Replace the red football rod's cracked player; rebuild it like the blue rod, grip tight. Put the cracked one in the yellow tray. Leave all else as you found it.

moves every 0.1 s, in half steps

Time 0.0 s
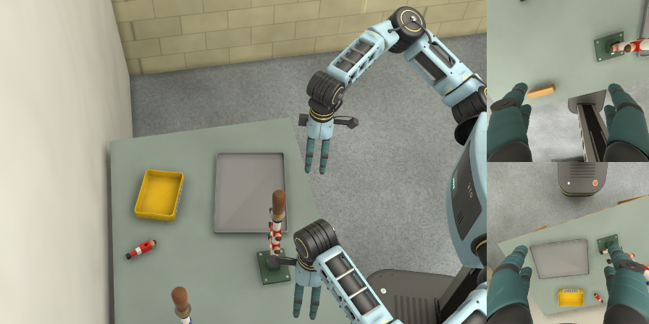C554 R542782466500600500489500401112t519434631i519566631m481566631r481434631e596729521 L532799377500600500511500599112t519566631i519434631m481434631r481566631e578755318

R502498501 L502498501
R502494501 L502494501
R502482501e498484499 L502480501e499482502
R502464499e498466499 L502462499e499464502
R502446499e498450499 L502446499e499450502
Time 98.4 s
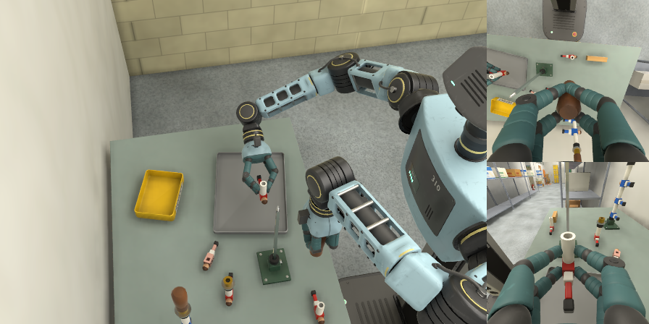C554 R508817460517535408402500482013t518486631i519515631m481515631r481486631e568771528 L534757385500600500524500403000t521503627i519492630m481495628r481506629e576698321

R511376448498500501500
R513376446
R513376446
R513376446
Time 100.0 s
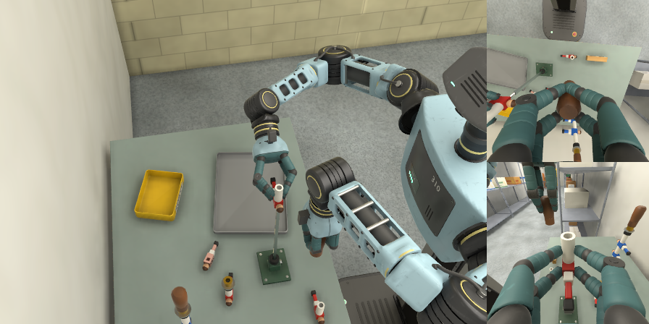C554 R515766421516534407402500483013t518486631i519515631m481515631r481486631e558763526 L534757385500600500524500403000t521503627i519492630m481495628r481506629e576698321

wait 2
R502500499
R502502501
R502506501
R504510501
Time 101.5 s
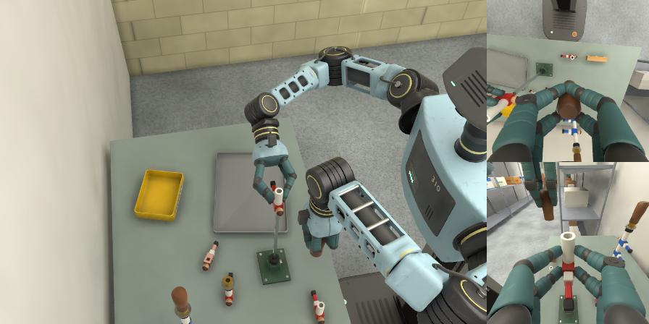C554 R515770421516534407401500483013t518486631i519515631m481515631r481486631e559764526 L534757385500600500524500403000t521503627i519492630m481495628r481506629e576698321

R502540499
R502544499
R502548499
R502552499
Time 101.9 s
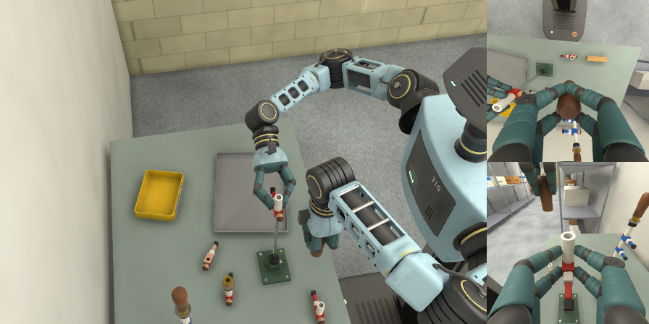C554 R515777421516534407401500483013t518486631i519515631m481515631r481486631e560767525 L534757385500600500524500403000t521503627i519492630m481495628r481506629e576698321

R502566499
R502578499e508520493
R502592499
R502600499502502499500
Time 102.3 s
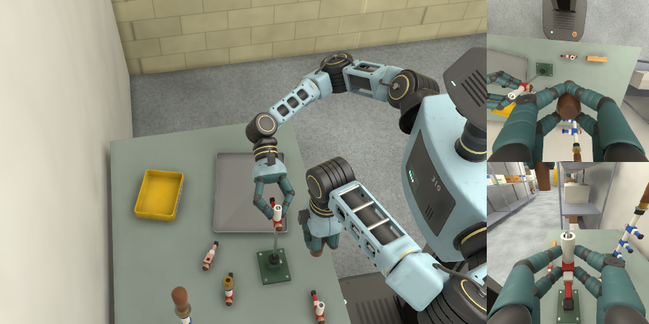C554 R515789421516534407402500483013t518486631i519515631m481515631r481486631e562770524 L534757385500600500524500403000t521503627i519492630m481495628r481506629e576698321

R502602499
R502604499
R502604499
R502604499
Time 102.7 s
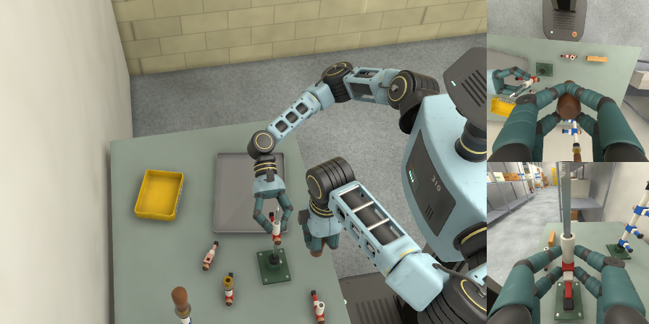C554 R515807421516534407401500483013t518486631i519515631m481515631r481486631e564777521 L534757385500600500524500403000t521503627i519492630m481495628r481506629e576698321

R502604499
R502602499
R502596499e500532466
R502586499e499528469
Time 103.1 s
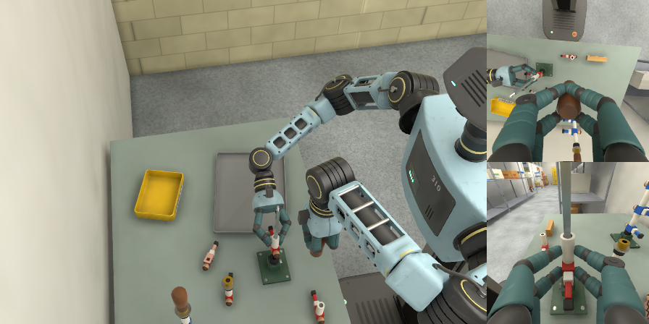C554 R515824421516534407401500483013t518486631i519515631m481515631r481486631e565784515 L534757385500600500524500403000t521503627i519492630m481495628r481506629e576698321

R502566499
R502548499
R502526499502500501500
hold
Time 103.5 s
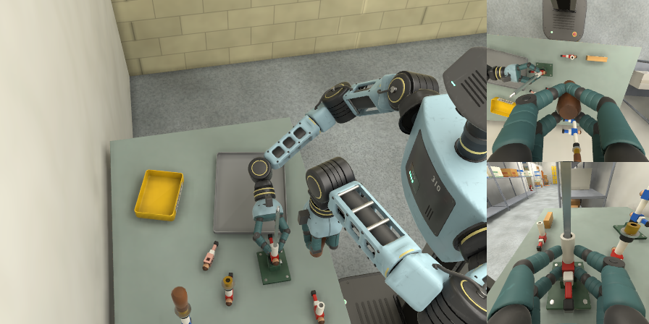C554 R515834421516534407401500483013t518486631i519515631m481515631r481486631e565787512 L534757385500600500524500403000t521503627i519492630m481495628r481506629e576698321

hold
hold
Rt500504499i500493498m500494498r500507498
R502500499499500498500t500499500i500499500m500499500r500499500
Rt500498500i500502500m500502500r500498500
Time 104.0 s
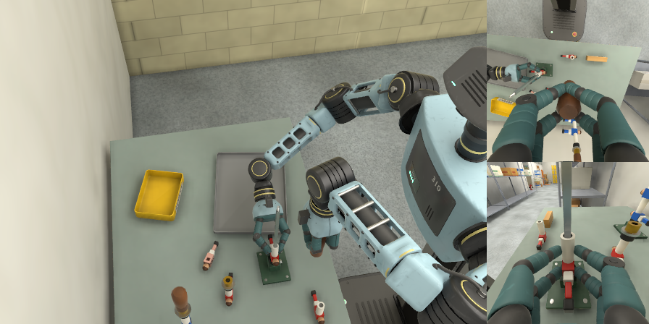C554 R515834421516534407401500483015t518484631i519516631m481516631r481484631e565787512 L534757385500600500524500403000t521503627i519492630m481495628r481506629e576698321

R501500502500500500500t500496500i500504500m500504500r500496500
R498498515t500490500i500511500m500511500r500490500
R496494535t500486500i500513500m500513500r500487500
R496486562t500490500i500510500m500509500r500490500
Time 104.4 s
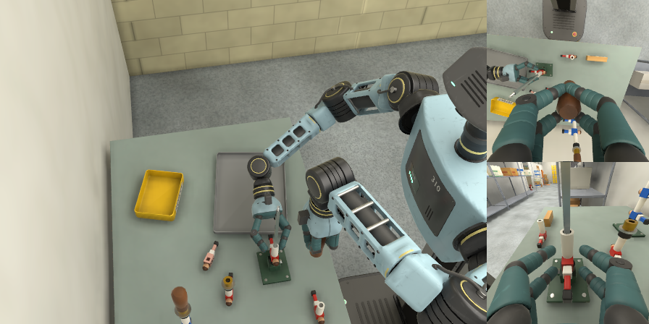C554 R514834424516534407401500483037t518473631i519526631m481526631r481474631e565786513 L534757385500600500524500403000t521503627i519492630m481495628r481506629e576698321

R499478584
R512458593
R530440589
R543432564
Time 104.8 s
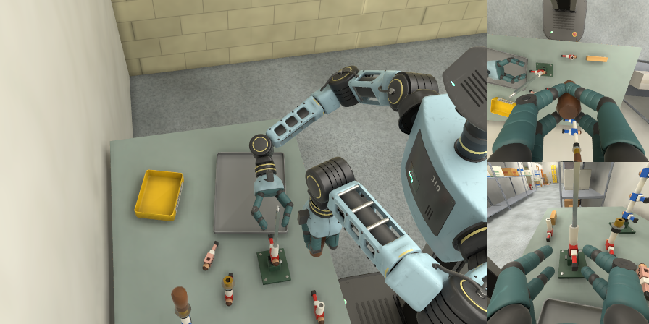C554 R516827439515535407401500484042t518471631i519529631m481529631r481471631e570780522 L534757385500600500524500403000t521503627i519492630m481495628r481506629e576698321

R552436534e531440560
R555452489
R556470451
R556490416
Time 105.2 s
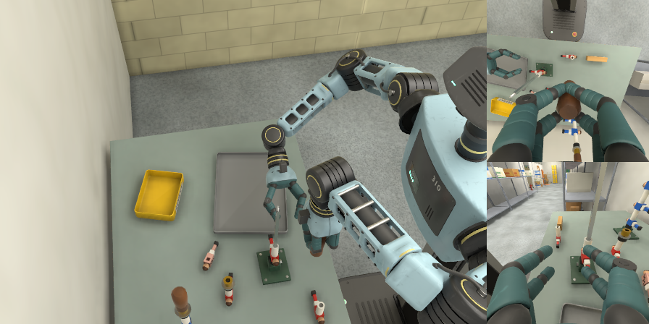C554 R525820438516535408401500483043t518471631i519529631m481529631r481471631e574772530 L534757385500600500524500403000t521503627i519492630m481495628r481506629e576698321

R554504396
R550510384
R549514380
R548514378e478548450
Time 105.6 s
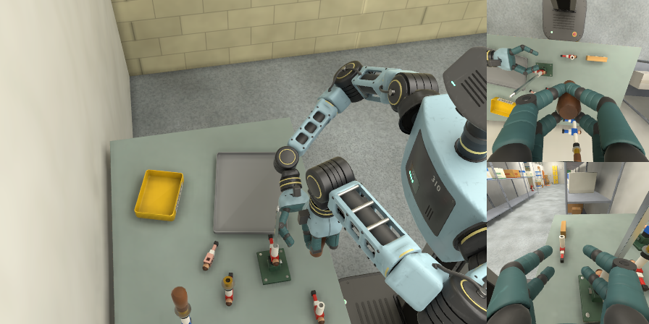C554 R533822418516534407401500483043t518471631i519529631m481529631r481471631e573779525 L534757385500600500524500403000t521503627i519492630m481495628r481506629e576698321

R548518378e475546445
R546524383
R542536393
R533558417
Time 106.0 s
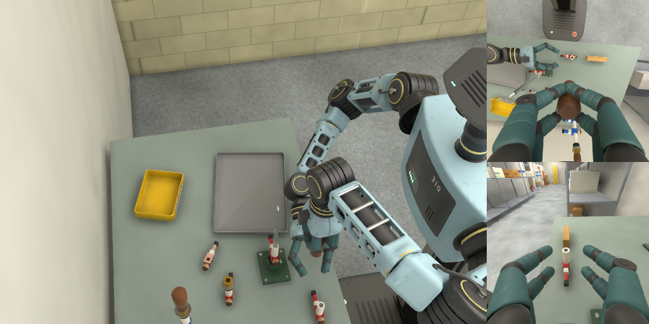C554 R540826399516534407401500483043t518471631i519529631m481529631r481471631e570787515 L534757385500600500524500403000t521503627i519492630m481495628r481506629e576698321

R524576440
R514578464
R509564481
R504540493
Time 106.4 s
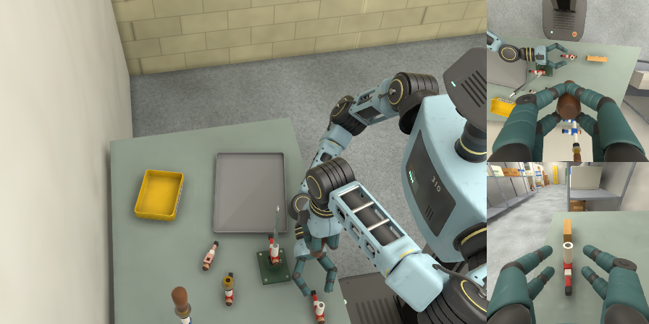C554 R543838393516534407401500483043t518471631i519529631m481529631r481471631e571794506 L534757385500600500524500403000t521503627i519492630m481495628r481506629e576698321

hold
hold
hold
hold
R504508493
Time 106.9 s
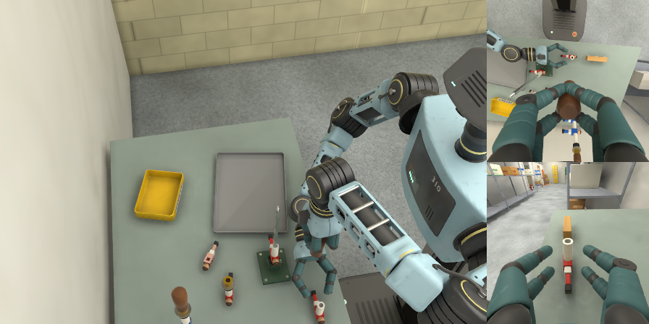C554 R543840393516534407401500483043t518471631i519529631m481529631r481471631e572795505 L534757385500600500524500403000t521503627i519492630m481495628r481506629e576698321

R505516484
R508528472500498500500
R508536466
R508536466
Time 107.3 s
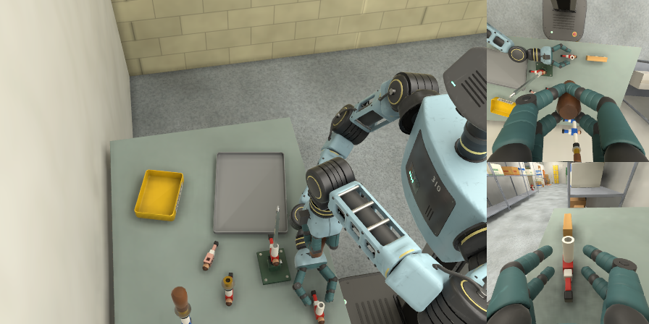C554 R543844389517534407402500482043t518471631i519529631m481529631r481471631e572797500 L534757385500600500524500403000t521503627i519492630m481495628r481506629e576698321

R508530472501498502500
R505518484
hold
hold
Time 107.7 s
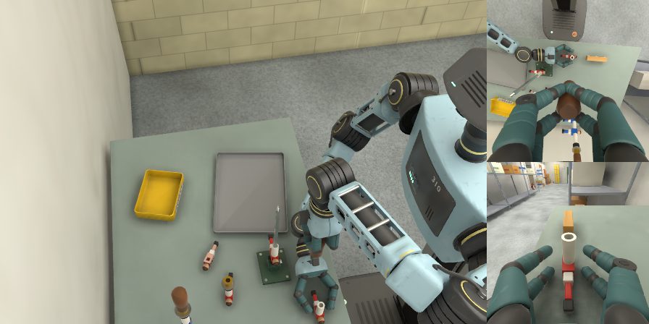C554 R544848385517534408402500481043t518471631i519529631m481529631r481471631e572799496 L534757385500600500524500403000t521503627i519492630m481495628r481506629e576698321

hold
hold
R502498499499500498500t500512500i500488500m500488500r500512500
hold
Rt500513500i500487500m500488500r500513500
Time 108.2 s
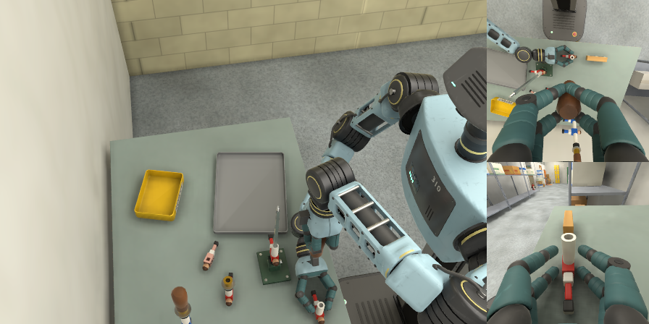C554 R544848385518534408402500481027t518479631i519522632m481521631r481478632e572799496 L534757385500600500524500403000t521503627i519492630m481495628r481506629e576698321

R500500500t500504499i500496499m500496499r500504499
R500500500501500502500t500505498i500492497m500493498r500508497
Rt500508497i500488496m500489496r500512496
Rt500509497i500486495m500487495r500514495
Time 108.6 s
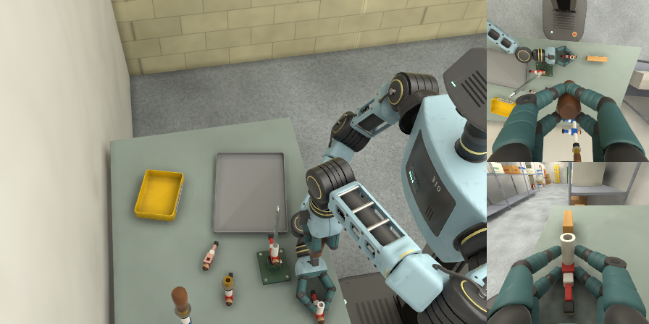C554 R544848385517534408402500481014t518485630i519516630m481516630r481485630e572799496 L534757385500600500524500403000t521503627i519492630m481495628r481506629e576698321

R502496501i500488496r500512496
R502480501
R502460501e483484520
R501428502
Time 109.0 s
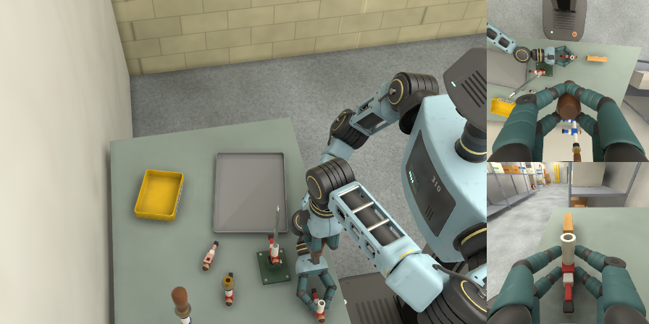C554 R544844385517534408402500481014t518486630i519516631m481515630r481485630e571798497 L534757385500600500524500403000t521503627i519492630m481495628r481506629e576698321

R501400504
R504380511
R506372521
R511370534
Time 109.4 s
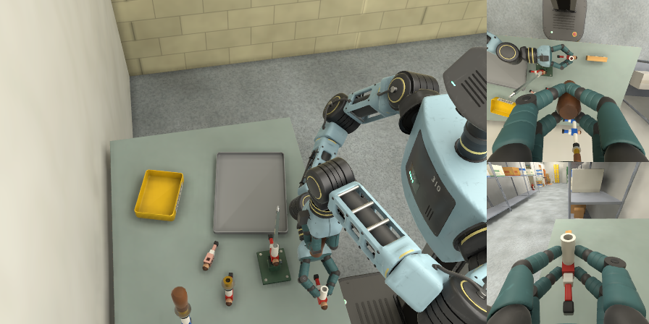C554 R544825388517535408402500482014t518486630i519516631m481515630r481485630e566791506 L534757385500600500524500403000t521503627i519492630m481495628r481506629e576698321

R511370543
R506370546
R498372549498500499500e484434557
R487372546
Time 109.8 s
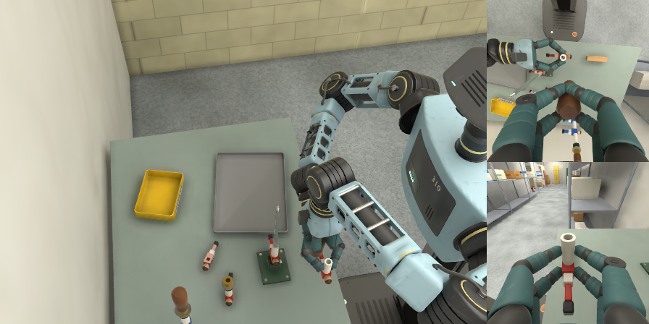C554 R544803396517535408402500482014t518486630i519516631m481515630r481485630e563781517 L534757385500600500524500403000t521503627i519492630m481495628r481506629e576698321

R476374543
R462376539500500500500
R450380536
R440382535
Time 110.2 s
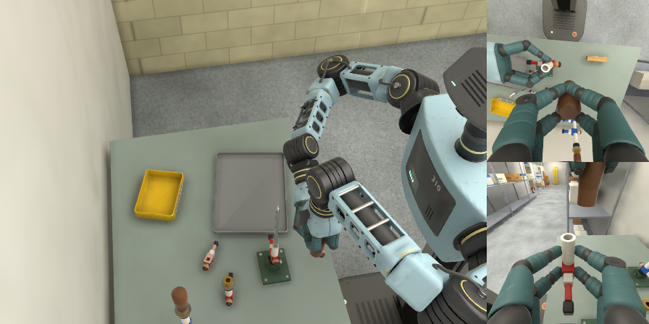C554 R538782402516535408402500483014t518486630i519516631m481515630r481485630e560771523 L534757385500600500524500403000t521503627i519492630m481495628r481506629e576698321

R433388535
R425400542
R420416552
R421446564
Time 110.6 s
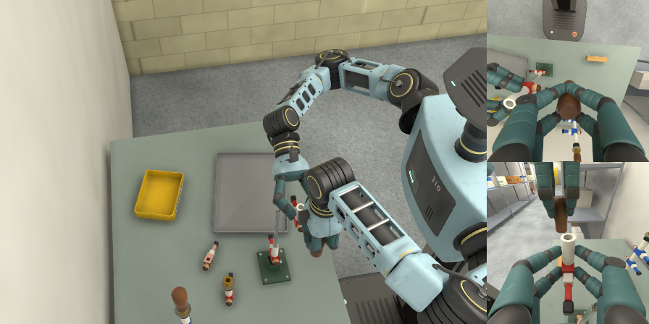C554 R525766410517535408402500482014t518486630i519516631m481515630r481485630e556765523 L534757385500600500524500403000t521503627i519492630m481495628r481506629e576698321

R427474570
R444498561
R464510545
R482510522
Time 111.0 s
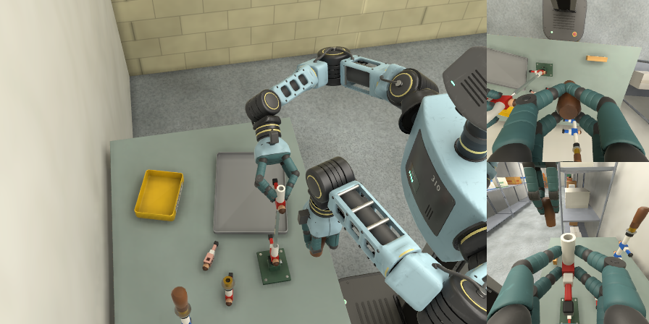C554 R515765420517534408402500482014t518486630i519516631m481515630r481485630e557764525 L534757385500600500524500403000t521503627i519492630m481495628r481506629e576698321

hold
hold
R502500499
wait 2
R504500499
R505502496
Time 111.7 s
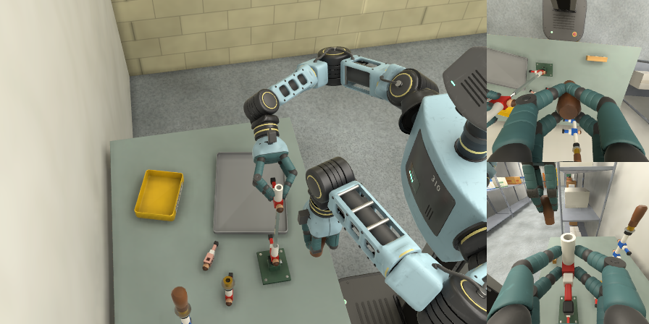C554 R515766421517534408402500482014t518486630i519516631m481515630r481485630e558764525 L534757385500600500524500403000t521503627i519492630m481495628r481506629e576698321

R505506496
R503510497
R504512499
R502512499
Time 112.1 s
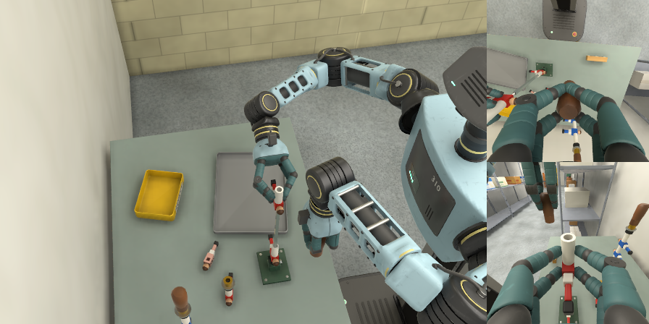C554 R515768420517534408402500482014t518486630i519516631m481515630r481485630e558764525 L534757385500600500524500403000t521503627i519492630m481495628r481506629e576698321

R504510499
hold
R504502499
hold
hold
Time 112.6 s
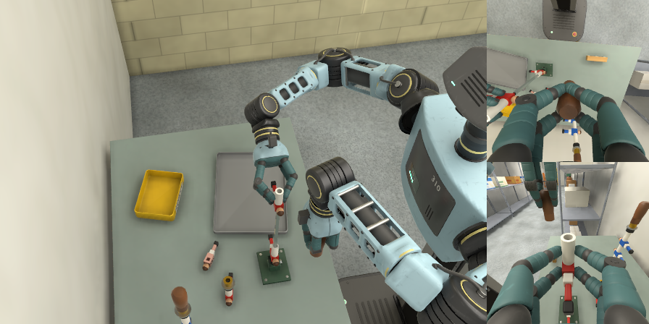C554 R515769420517534408402500482014t518486630i519516631m481515630r481485630e558765525 L534757385500600500524500403000t521503627i519492630m481495628r481506629e576698321

R502512499
R502526499
R502540499
R502546499e506508500
